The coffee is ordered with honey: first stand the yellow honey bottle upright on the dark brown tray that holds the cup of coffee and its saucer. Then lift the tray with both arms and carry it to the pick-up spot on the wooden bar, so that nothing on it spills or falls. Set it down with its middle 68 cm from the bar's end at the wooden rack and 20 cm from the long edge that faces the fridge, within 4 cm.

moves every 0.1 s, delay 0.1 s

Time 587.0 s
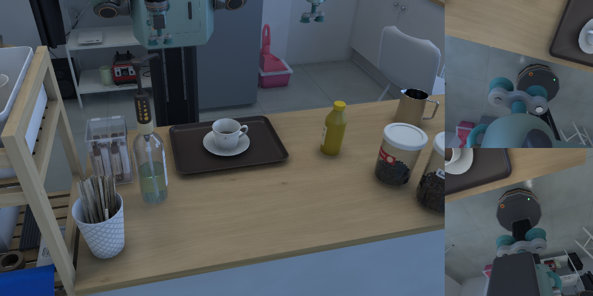C537 R451616538499600501402500479040e390541571 L569604553500600500402500479040e518535608

hold
R500499500 L500499500
Re501502503 Le502503503
Re501505505 Le503507505
Re502508507 Le504510507
Re502509508 Le505512508
Re503511510 Le507513509
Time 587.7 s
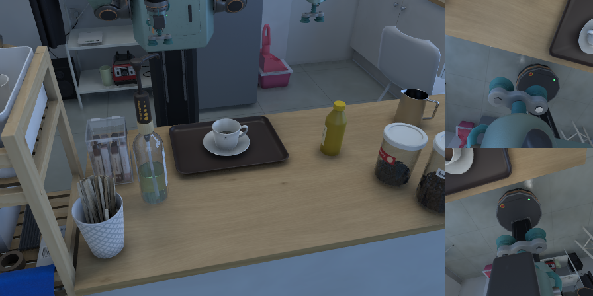C537 R451616538500600501402500478040e390543573 L569604552500600500402500479040e519538610

Re504511511 Le508514510
Re505512511 Le508515510
Re505511510 Le508515509
Re505510509 Le508513508
Re504508507 Le506511506
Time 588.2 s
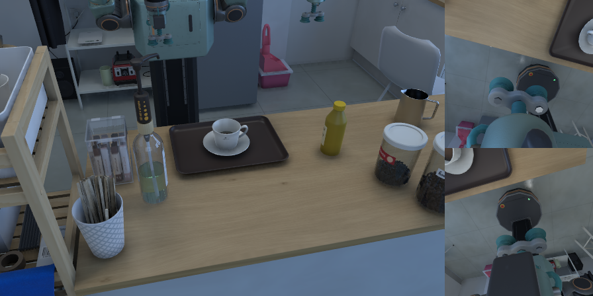C537 R451616538500600501402500479040e392550579 L569604552500600500402500479040e523545615

R499501500 L500501501
Re501503503 Le502504502
L499500500
hold
hold
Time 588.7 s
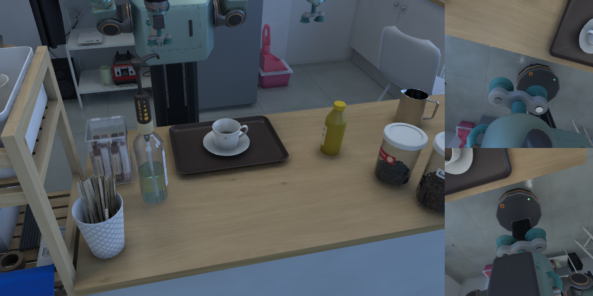C537 R451616538499600501402500479040e393552581 L569604553500600500402500479040e525549617

hold
L501502496500503500500
L502505491500506500500
L504508485500510500500
L505510481500513499500
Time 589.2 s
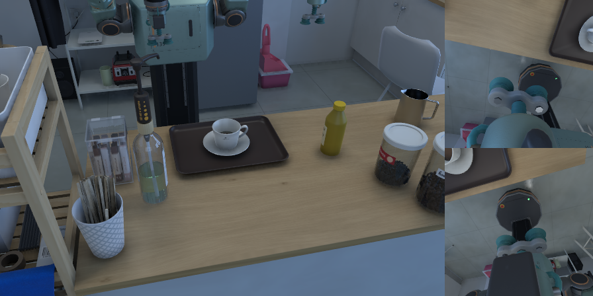C537 R451616538499600501402500479040e393552581 L570605550500600500401500486040e526550615

L506512477499516499500
R500500500 L506513474499517500500
L506514474500518500500
L507514475499518499500
L507514474499518499500
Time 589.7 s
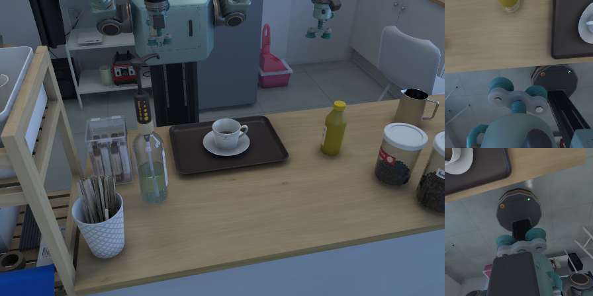C537 R451616538499600501402500479040e393552581 L573612537501600500401501517040e534558605

L506513474499518499500
L506513474499517499500
L506514474499518500500
L507514474500518500500
L507514474500518499500
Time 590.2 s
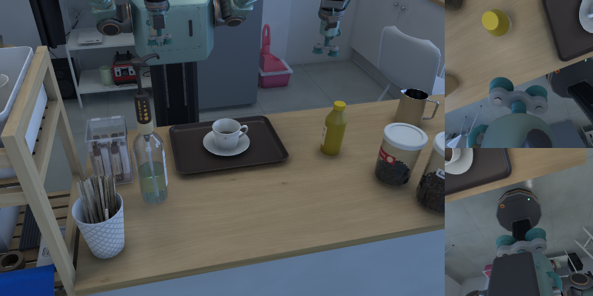C537 R451616538500600500402500479040e393552581 L577619523501600498413502549040e544572595

L506514474499518499500
L506513473499518499500
L506512475499516499500
L505512477499515500500
L504510482499512500500
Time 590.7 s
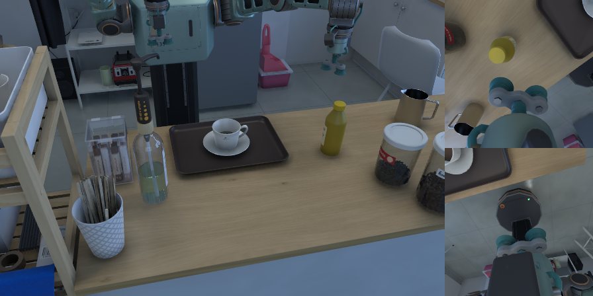C537 R451616538499600501402500479040e393552581 L580627509501600498433503574040e552593584

L502507487499509499500
L500502493500505499500
L500500498
hold
hold
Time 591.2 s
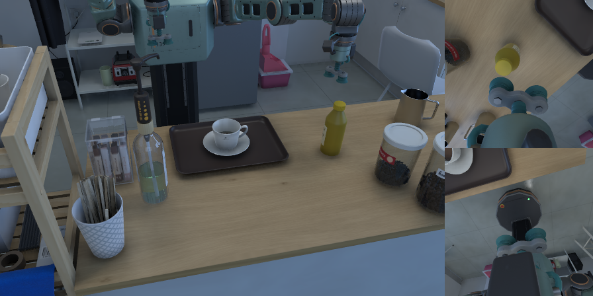C537 R451616538499600501402500479040e393552581 L581629504501600497442503581040e550603579

L501506498500500500460e500496503
L501514497e499493502
L502522496e499494502
L503527495
L502526496
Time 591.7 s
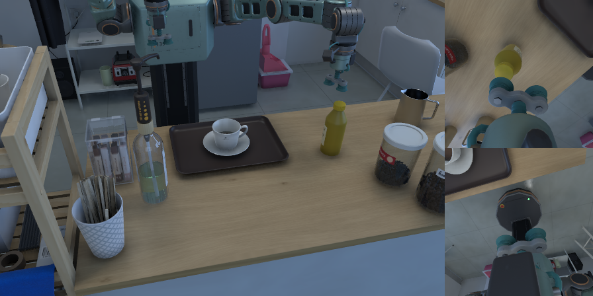C537 R451616538499600501402500479040e393552581 L582636503501600497442503581000e549601580

L501523498
L501517499
L500512500
L500507500
hold
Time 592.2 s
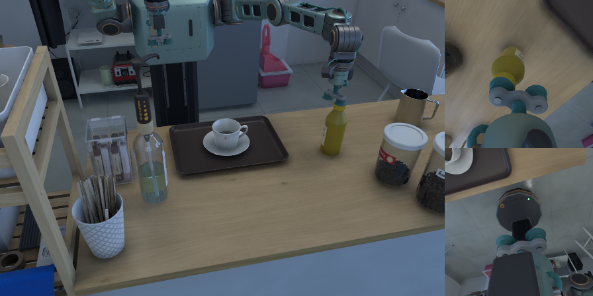C537 R451616538499600501402500479040e393552581 L583646502502600497442504581000e550603579

hold
hold
L499494502
L497484503501500501500
L488473504
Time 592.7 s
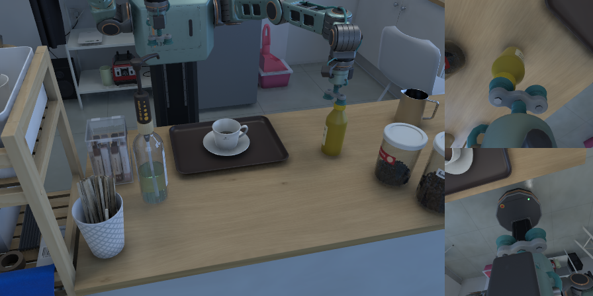C537 R451616537499600501402500479040e393552581 L583645502503600495442505581000e550602580

L477468505503502502500
L465476503504508502500
L455489500504512502500
L449497498504513502500
L447498497504514502500
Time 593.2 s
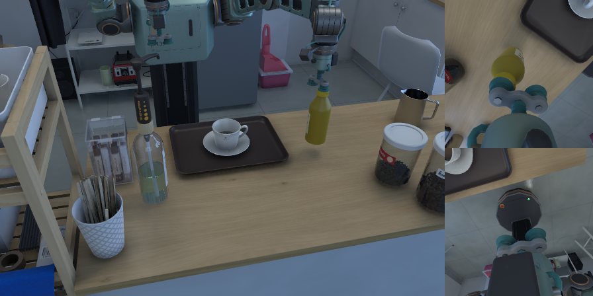C537 R451616538499600501402500479040e393552581 L566634501502600497453504588000e542590581

L446499498503513502500
L446500498503513502500
L452501498504513502500
L460505498504511502500
L473512499503507501500
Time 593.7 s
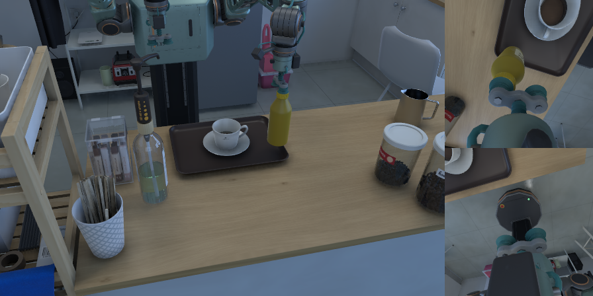C537 R451616538499600501402500479040e393552581 L539635499500600499476501597000e528583580

L484516500
L493511501
hold
hold
hold
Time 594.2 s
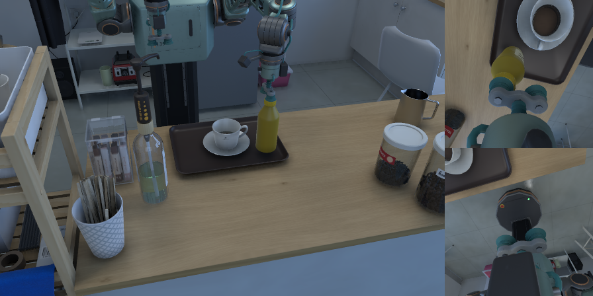C537 R451616538499600501402500479040e393552581 L532640498500600499479501598000e523583578

hold
hold
L499500503503500500500
hold
L499499503
